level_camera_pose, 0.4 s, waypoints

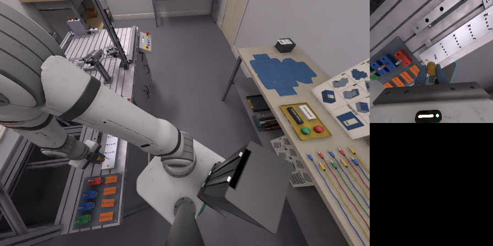R -423 624 141, 0 100 1, 35 -1 94, 24. Base. Camera 734, 0 87 49, 100 0 0
R394656285500600501535499594024 B500500500

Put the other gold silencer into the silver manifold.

R395666281500600500525500597000
